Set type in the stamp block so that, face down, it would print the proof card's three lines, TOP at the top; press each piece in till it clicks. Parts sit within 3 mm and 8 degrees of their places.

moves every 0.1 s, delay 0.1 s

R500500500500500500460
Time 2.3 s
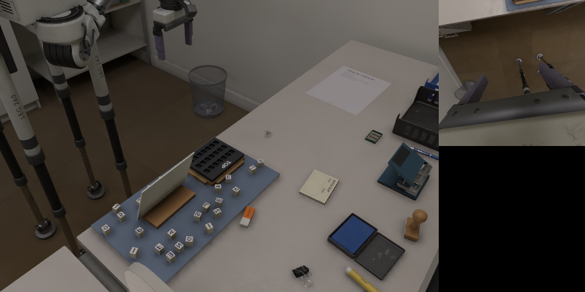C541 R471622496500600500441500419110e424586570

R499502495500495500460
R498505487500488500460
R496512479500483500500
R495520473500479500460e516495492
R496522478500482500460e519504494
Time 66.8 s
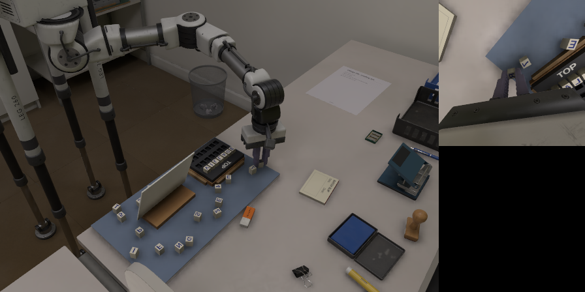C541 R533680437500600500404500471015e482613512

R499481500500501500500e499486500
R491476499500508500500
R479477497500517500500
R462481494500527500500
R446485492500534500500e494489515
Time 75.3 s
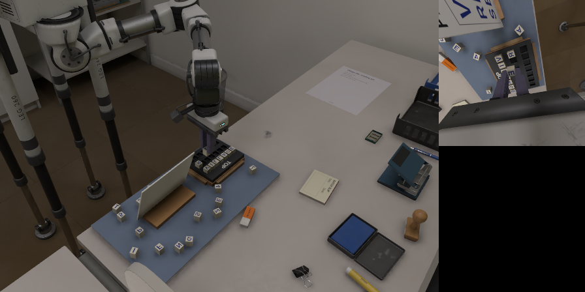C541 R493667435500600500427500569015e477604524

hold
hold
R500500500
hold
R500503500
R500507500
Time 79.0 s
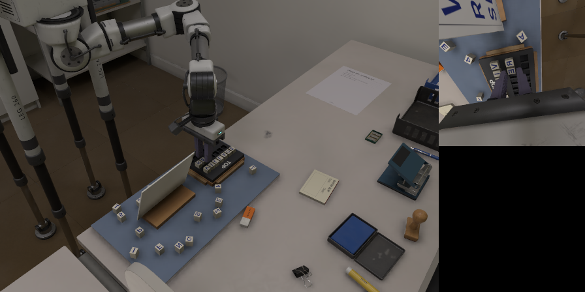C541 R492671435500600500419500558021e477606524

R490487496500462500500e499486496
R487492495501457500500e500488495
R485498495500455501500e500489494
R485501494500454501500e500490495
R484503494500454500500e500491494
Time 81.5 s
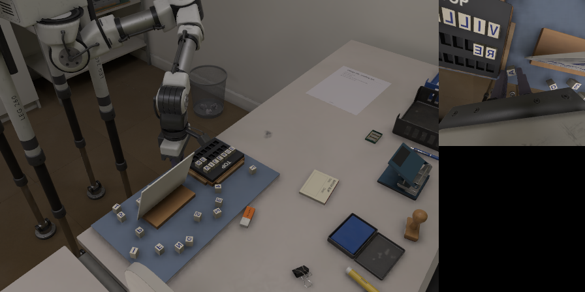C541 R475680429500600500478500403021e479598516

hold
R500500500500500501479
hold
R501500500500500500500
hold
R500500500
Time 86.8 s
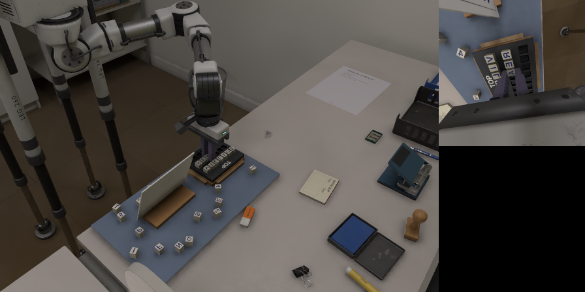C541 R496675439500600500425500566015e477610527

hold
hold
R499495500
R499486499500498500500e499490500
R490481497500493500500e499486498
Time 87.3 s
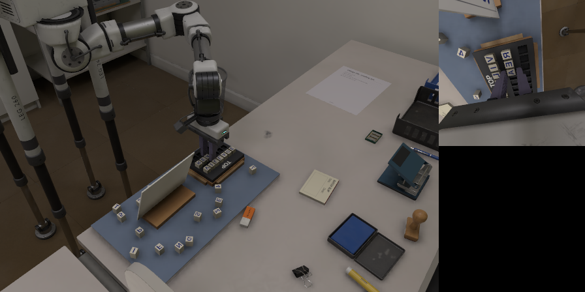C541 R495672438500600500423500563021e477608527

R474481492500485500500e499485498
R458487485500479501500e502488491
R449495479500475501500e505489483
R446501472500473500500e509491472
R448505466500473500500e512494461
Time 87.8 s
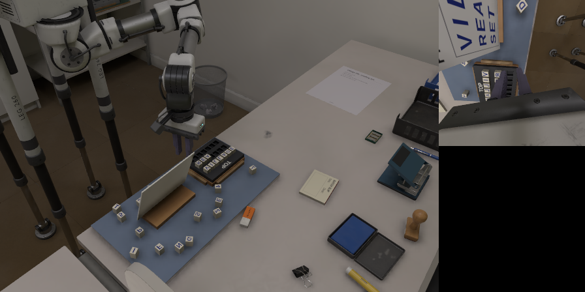C541 R470668427501600500403501526021e478601519

R457508463500475501500e512496454
R469509463500477501500e510499455
R481509469500482501500e506500461
R491508479500488500500e503501474
R497505489500493500500
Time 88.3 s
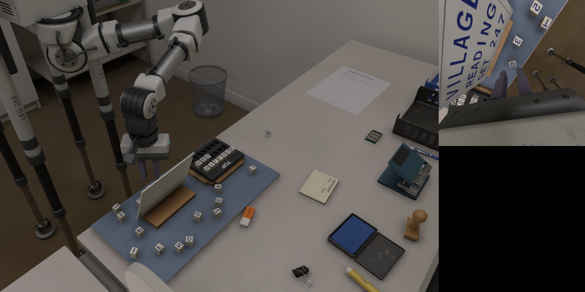C541 R458672412500600501400500493021e483600498

R499502496
hold
R500500500
hold
R500503500
R500510500
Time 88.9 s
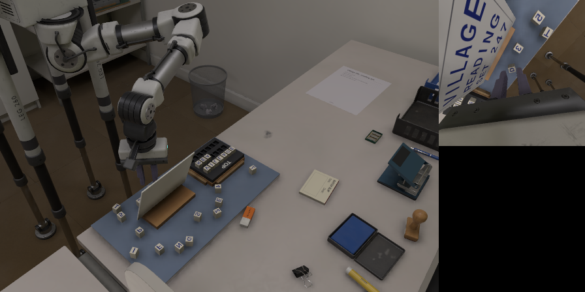C541 R457673411500600500400500491021e483601497

R500514500
R501515500
R500512500
R500508500
R500504500
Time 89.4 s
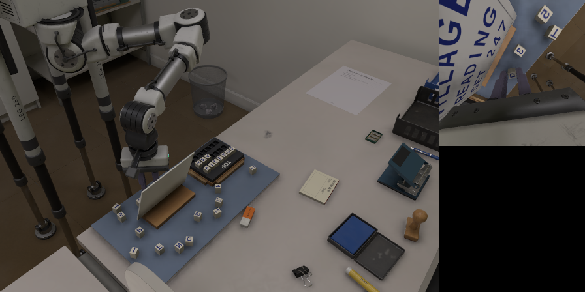C541 R458680411500600500400500491021e484605496

hold
hold
hold
R500500500500500500479
hold
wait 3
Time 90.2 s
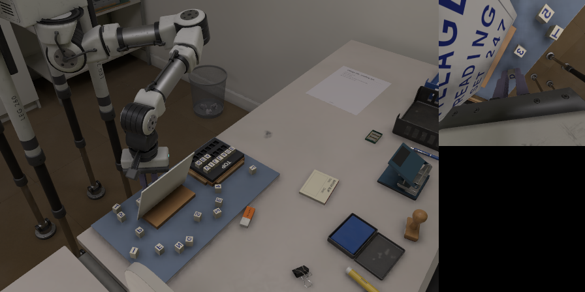C541 R458680411500600500400500491015e484605496

hold
R500495501500497500500
R501486502500493500500
R506479508500483500500e496484511
R513478518500467500500e494481524
R519481527500456500500e492484535
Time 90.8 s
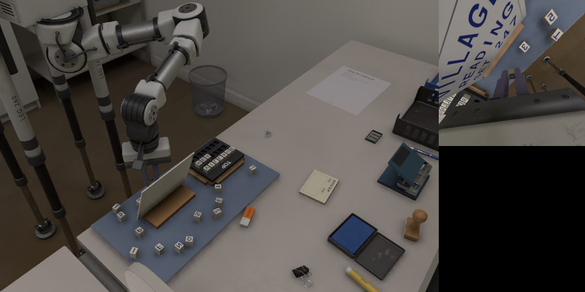C541 R460672415500600500407500464015e482599502

R523486531500452501500e489485537
R526489532500450501500e487486537
R529492532501450500500e487489534
R531494530501450500500e486488531
R533497527500450500500e486488525
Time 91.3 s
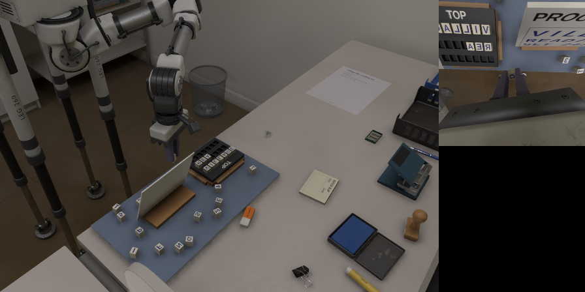C541 R475667432500600500474500403015e475592521

R535498524500450500500e489492518
R537500519500450500500e494501514
R535502514500453500500e500513508
R531505509500458500500e502511503
R524506504501467500500e502503498
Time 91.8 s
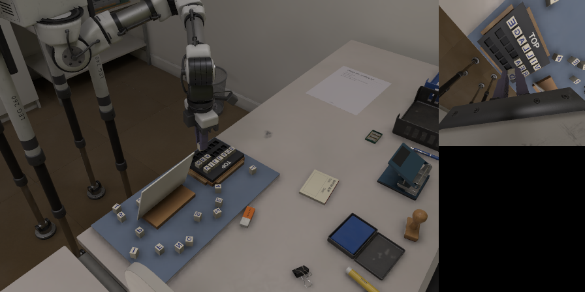C541 R494667441499600500560500420015e473594528

R514506500500479500500e502500496
R506505499500489499500
hold
R500500500500499500500
hold
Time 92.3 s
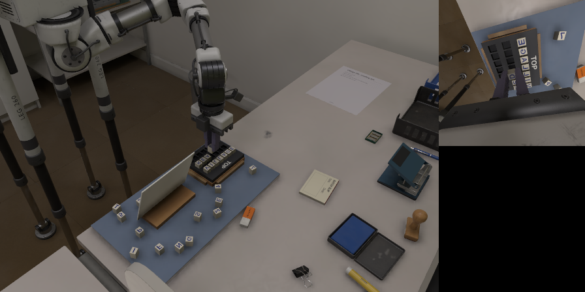C541 R498669442500600500576500434015e473594527

hold
R500505500
R500510500
R500510500
R500508500
R500507500
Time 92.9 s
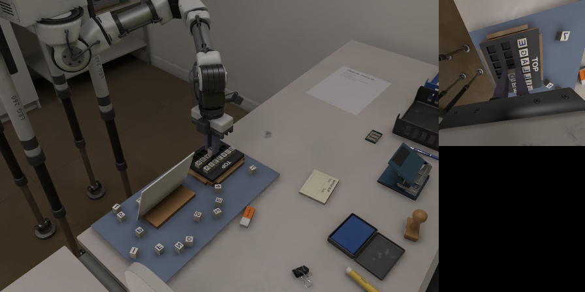C541 R498673442500600500575500434015e474596527

R500507500
R500506500
R500505500
R500503500
hold
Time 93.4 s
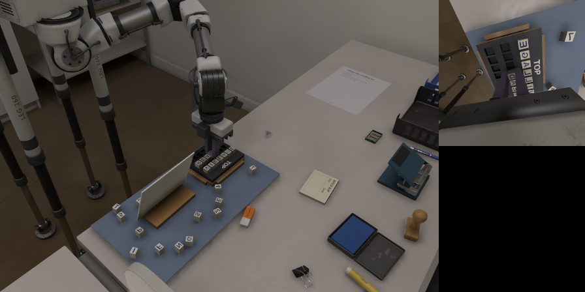C541 R498676442500600500575500434015e475597527

hold
R500504500
R500507500
R500508500
R499508500
R499509500
R499508500
R499505500
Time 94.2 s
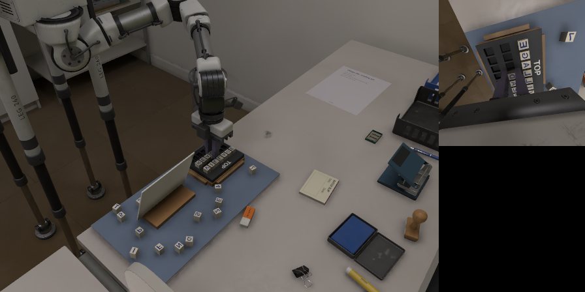C541 R498676442500600500575500434015e475598527

R499502500
R499501500
hold
hold
R499501500500500501510
R499501500500500501506
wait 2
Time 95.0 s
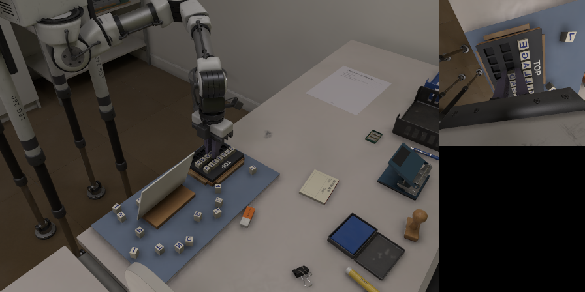C541 R498676442499600500575500434025e475598527

R500494500
R500483500e497488499
R502475492500503500500
R505475479500509500500
R507478461500514500500
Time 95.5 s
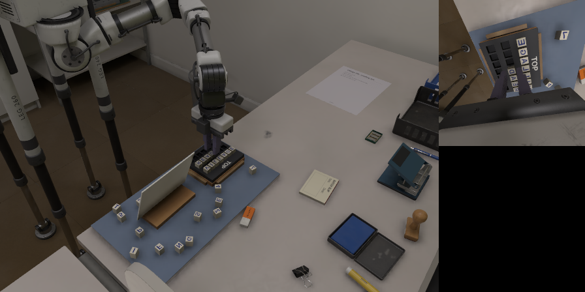C541 R499668439499600500573500432021e475594524

R508482445500517500500
R507484435500519499500e516501440
R504487432500520499500e511499435
R498488432500520499500
R492490432500520500500
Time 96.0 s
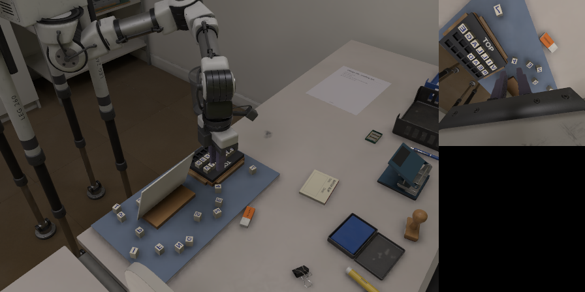C541 R501658403499600500542501409021e482595492

R484492433499521500500e497505437
R474495436499521499500e492503441
R464498443500521499500e489503448
R454503451500521499500e488504456
R445510463499520499500e490505467
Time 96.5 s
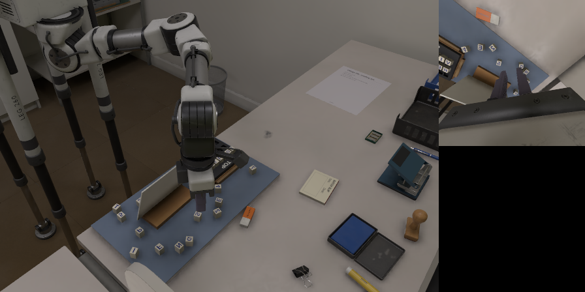C541 R487656373499600501508501400021e477597461

R439516474499518500500e492506476
R443522485499516500500
R451528494500513500500
R465528499500509500500
R481522500500505501500
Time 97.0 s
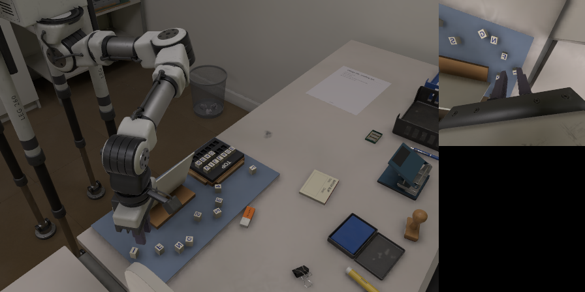C541 R458668363500600500477500403021e474603452

R493514501500502501500
R499506501
hold
hold
R500500500
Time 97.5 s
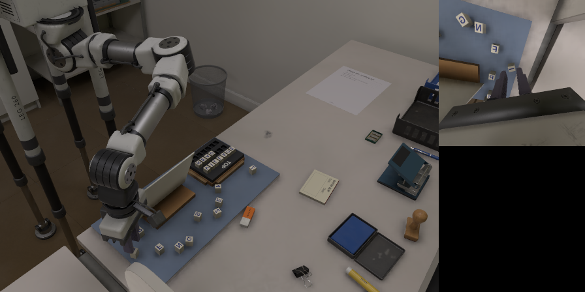C541 R455673363500600500474500403021e475605451

R499504500e500499501
R498510501e500502499
R499514501e500504498
R500515500
R500512500
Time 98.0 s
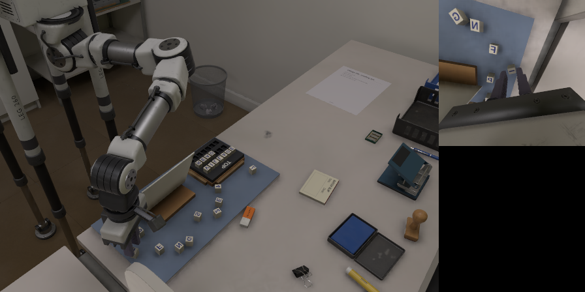C541 R454678364500600500475500403021e475607451

R500508500
R500504500
hold
hold
R500500500500500500479
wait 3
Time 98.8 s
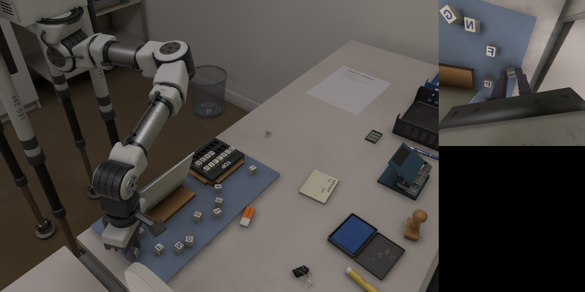C541 R454680364500600500475500403021e475608451

hold
hold
R500498500
R500488500
R501475500500501500500
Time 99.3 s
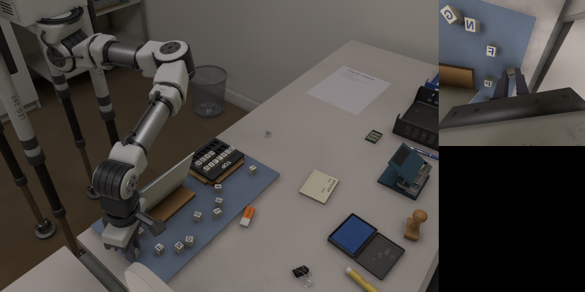C541 R454678364500600500475500403015e475607451

R507457501500505500500e499479506
R515445502500510500500e498473507
R526443505500515500500e499475511
R536448510500520500500
R544458518500525500500
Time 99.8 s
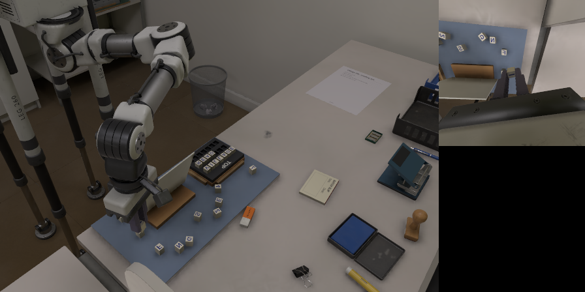C541 R468649367499600500449499414015e475596456

R548468527500530499500e508492527
R547480538500533499500e510494535
R544490546500535500500e512501543
R538501553501536500500e512507549
R532508557501536499500e510510552
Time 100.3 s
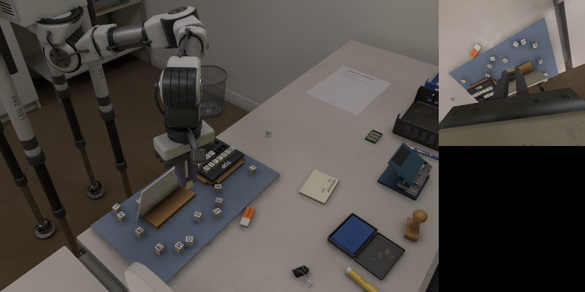C541 R489642388499600500411499455015e481595477

R525513559500535499500e507513555
R519516560500534500500e503515558
R514520561501533500500e499516557
R511523561501533500500e494516558
R507526560501533500500e490518557
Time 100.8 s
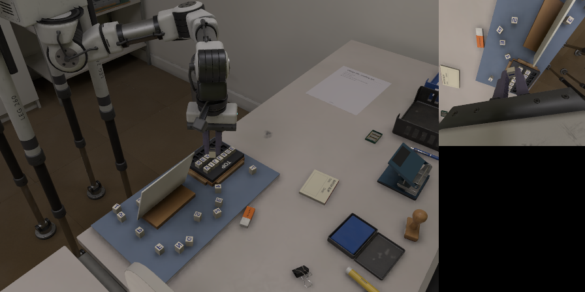C541 R500653424500600500403500524015e482603509

R504528558501533500500e487522554
R502530549500530500500e486522545
R500530538500525500500e487519534
R500525522501517500500
R500517509501510500500
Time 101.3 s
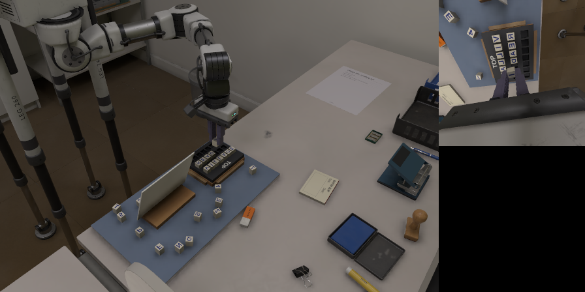C541 R501667445500600500423500564015e475614531

R500509503
R500503501500501500500
hold
hold
R500505499
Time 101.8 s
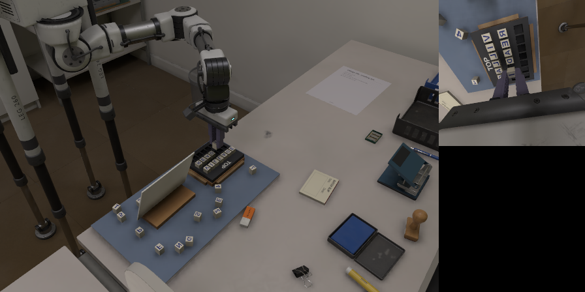C541 R501669445500600500425500566015e475615531

R499510499
R499511500
R500509500
R500507500
R500507500
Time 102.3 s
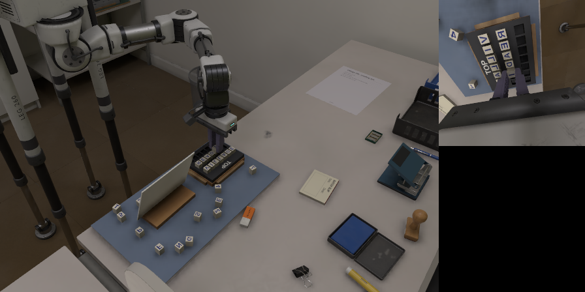C541 R501674445500600501425500566015e475618531

R500506500
R500505500
R500503500
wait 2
R500504500
R499507500
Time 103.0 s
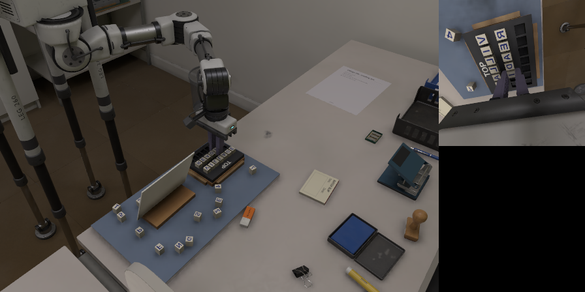C541 R501676445501600500425500566015e475619532

R499508500
R499509500
hold
hold
R499505500e500498501
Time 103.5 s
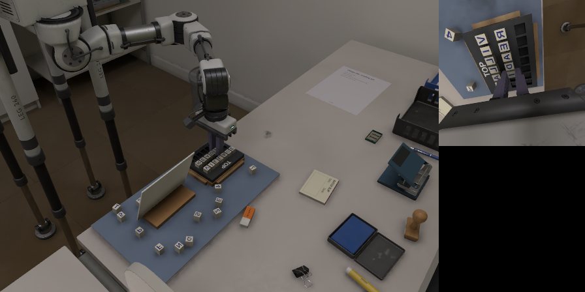C541 R501676445501600500425501566015e475619532

R499502500
R499501500
hold
hold
R499501500500500501510
R499501500500500501506
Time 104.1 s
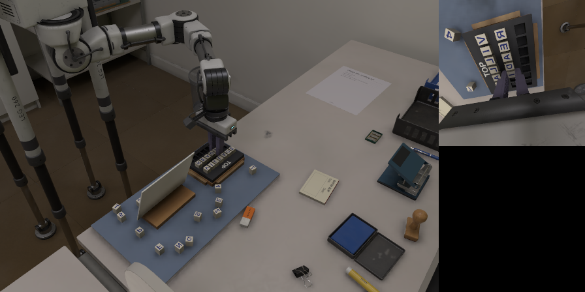C541 R501676445500600500425500566015e475618532

hold
R499501500500500500500
hold
hold
R500494500
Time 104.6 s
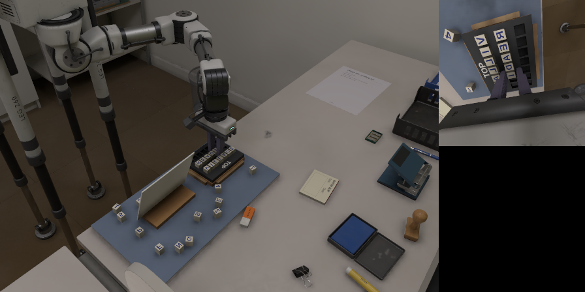C541 R501676445500600501425500566021e475619532

R500483500
R502476492
R505476479
R506482461e515486464
R505489443500499500500
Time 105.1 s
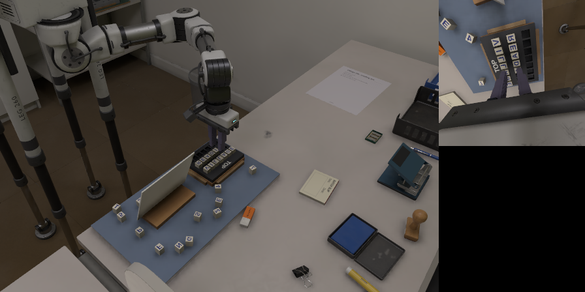C541 R503665432500600500424500565021e479613523

R500495433
R494500430e513499437
R489503430e508498435
R484504432499499500500e503501437
R478506433e498502439
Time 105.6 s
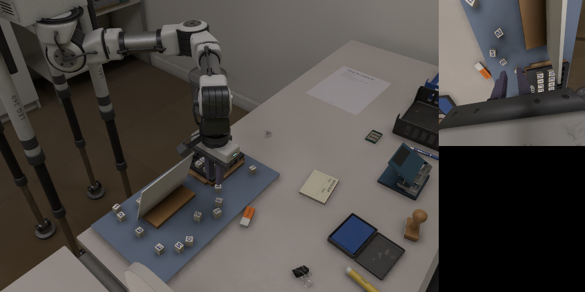C541 R498665399500600500424499565021e485612488

R473509435e494505438
R470510441e490505444
R470512450e489505453
R475512464499499500500e490507466
R483511478
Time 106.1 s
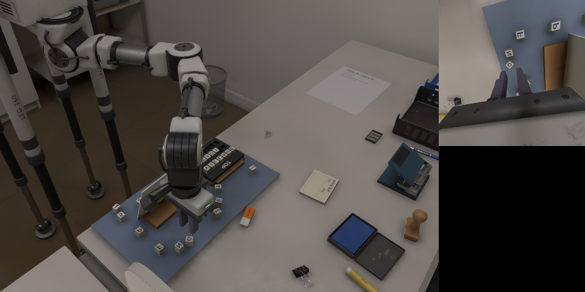C541 R482671369500600500423500564021e479614460

R491510491
R497503497
hold
hold
R500500500
R499503500
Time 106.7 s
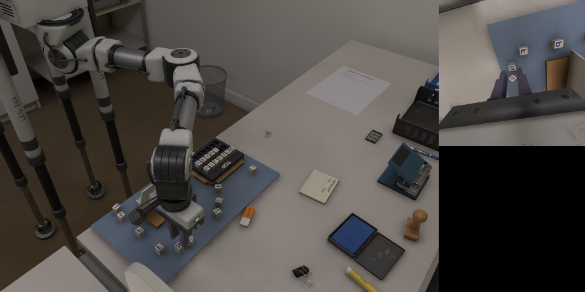C541 R480673367500600500423500564021e479616458

R499510500e501501500
R499515501
R499515501
R500514501
R500508500
